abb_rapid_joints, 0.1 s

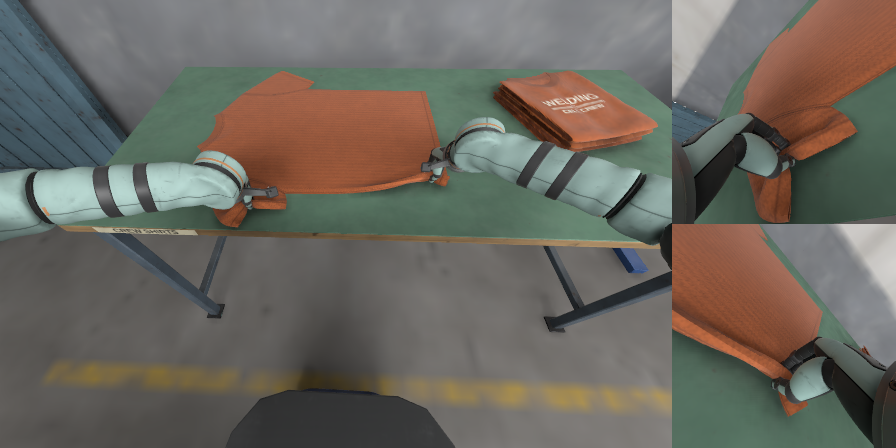R joints 77 55 -67 85 69 -68 76, 660 -207 13, 0 0 -100, 100 0 0, 0, tips 14 36 102, 17 49 104, 4 48 104. L joints 78 66 -76 112 69 -90 121, 559 228 13, 0 0 -100, -94 -34 0, 0, tips 12 -36 103, 18 -46 105, 2 -45 104. Torso joints 170. Base. Head 3 42. Camera 190 4 473, 57 4 -82, 5 -100 -1
T_ROB_R: MoveAbsJ [77.0,54.7,-67.5,85.0,69.2,-68.5,76.1], vmax, fine, tool0;
T_ROB_R: g_MoveTo 0.0;
T_ROB_R: Set_thumb [13.8,36.2,102.3];
T_ROB_R: Set_index [17.3,48.7,104.4];
T_ROB_R: Set_middle [3.7,47.8,104.0];
T_ROB_L: MoveAbsJ [78.1,65.7,-76.2,112.2,69.1,-90.3,120.8], vmax, fine, tool0;
T_ROB_L: g_MoveTo 0.0;
T_ROB_L: Set_thumb [11.8,-36.2,102.7];
T_ROB_L: Set_index [17.6,-45.7,104.7];
T_ROB_L: Set_middle [1.8,-45.3,103.5];
Set_torso [169.8];
Set_base [0.0,0.0,0.0];
Set_head [2.9,42.0];

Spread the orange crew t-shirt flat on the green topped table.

T_ROB_R: MoveAbsJ [77.5,55.7,-67.3,86.7,70.5,-70.1,76.8], vmax, fine, tool0;
T_ROB_R: Set_thumb [18.7,68.0,80.4];
T_ROB_R: Set_index [16.3,24.0,91.3];
T_ROB_R: Set_middle [4.1,36.1,98.0];
T_ROB_L: MoveAbsJ [78.9,66.8,-75.9,113.8,70.8,-91.6,121.4], vmax, fine, tool0;
T_ROB_L: Set_thumb [18.9,-70.1,79.7];
T_ROB_L: Set_index [16.1,-20.7,90.4];
T_ROB_L: Set_middle [4.1,-34.6,97.7];
Set_base [0.1,0.1,0.0];
